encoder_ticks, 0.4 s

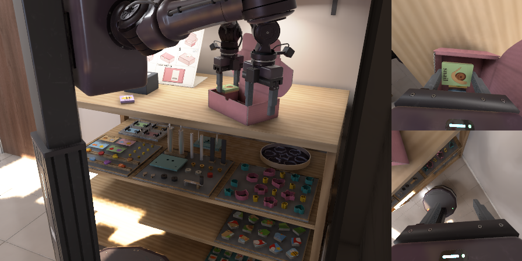R joints 133 67 -128 126 -83 14 -36, 381 -292 152, 0 0 -100, 1 -100 0, 79. L joints 105 12 -118 76 -69 21 64, 553 66 86, 0 0 -100, 100 0 0, 68. Torso joints 734. Base. Camera -309 -1004 506, 51 76 -40, 83 -55 0
3559,2809,592,3481,1109,2205,1642,79,3248,2186,702,2911,1261,2282,2775,68,734,0,0,2048

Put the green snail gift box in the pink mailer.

3559,2810,592,3483,1109,2204,1643,79,3172,2152,661,2839,1324,2257,2758,64,735,0,0,2048
